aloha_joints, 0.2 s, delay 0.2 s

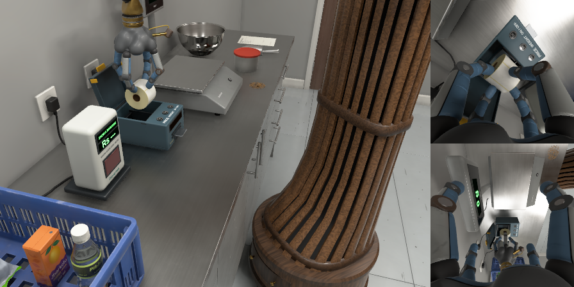R joints 81 103 -76 120 108 -96 -49, 527 -427 453, 0 0 -100, 0 100 0, 195, tips 0 -110 179, 109 0 179, 0 109 179, -109 0 179. L joints -64 82 90 62 -82 -86 -43, 730 -195 193, 0 0 -100, -71 71 0, 46, tips 0 32 176, 37 0 178, 0 -33 177, -36 0 178. Torso joints 508. Camera 1043 858 670, -41 -73 -55, -88 48 2
[-1.112, 1.426, 1.565, 1.080, -1.438, -1.499, -0.756, 0.24, 0.000, 0.032, 0.176, 0.037, 0.000, 0.178, 0.000, -0.033, 0.177, -0.036, 0.000, 0.178, 1.413, 1.794, -1.318, 2.091, 1.889, -1.672, -0.848, 1.00, 0.000, -0.110, 0.179, 0.109, 0.000, 0.179, 0.000, 0.109, 0.179, -0.109, 0.000, 0.179, 0.508]

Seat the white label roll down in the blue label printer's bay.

[-1.064, 1.373, 1.567, 0.967, -1.405, -1.455, -0.705, 0.16, 0.000, 0.017, 0.169, 0.005, 0.002, 0.161, 0.000, -0.009, 0.166, -0.005, 0.002, 0.162, 1.413, 1.794, -1.318, 2.091, 1.889, -1.672, -0.847, 1.00, 0.000, -0.110, 0.179, 0.109, 0.000, 0.179, 0.000, 0.109, 0.179, -0.109, 0.000, 0.179, 0.508]
